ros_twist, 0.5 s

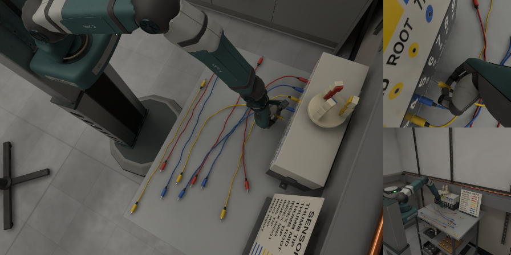R 712 70 38, 54 55 -64, -16 -68 -71, 0, tips 19 36 106, 18 57 108, 6 46 62. Base. Camera 642 -305 945, -22 25 -94, 94 33 -13

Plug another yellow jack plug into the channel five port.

twist: {linear: {x: 0.020, y: 0.006, z: -0.008}, angular: {x: -0.04, y: -0.11, z: 0.11}}
gripper: {position: 0.000}
thumb: {thumb_x: 0.000, thumb_y: -0.004, thumb_z: 0.002}
index: {index_x: 0.000, index_y: 0.002, index_z: 0.002}
middle: {middle_x: 0.000, middle_y: 0.000, middle_z: 0.002}
cmd_vel: {linear: {x: 0.000, y: 0.000}, angular: {z: 0.000}}
